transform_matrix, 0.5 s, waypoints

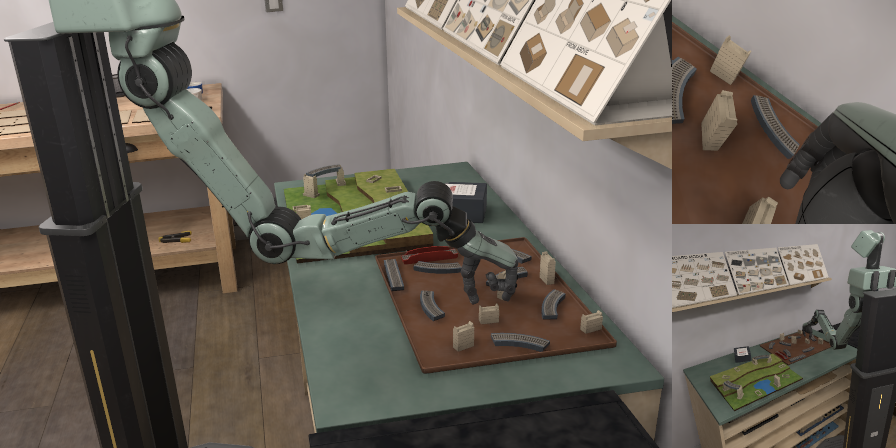R 743 31 71, 0 -1 -100, 96 27 0, 30, tips 20 22 149, 20 90 150, 8 53 90, -14 48 80. Base. Camera 744 -1348 876, -21 88 -42, 98 20 -6
matrix: -0.272 0.962 -0.001 0.743 0.962 0.272 -0.005 0.031 -0.004 -0.003 -1.000 0.071; gripper: 0.030; thumb: 0.020 0.022 0.149; index: 0.020 0.090 0.150; middle: 0.008 0.053 0.090; ring: -0.014 0.048 0.080
base: 0.000 0.000 0.000

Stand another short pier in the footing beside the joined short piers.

matrix: -0.264 0.965 -0.001 0.743 0.965 0.264 0.004 0.031 0.004 0.000 -1.000 0.034; thumb: 0.019 0.022 0.149; middle: 0.008 0.053 0.089; ring: -0.014 0.049 0.079
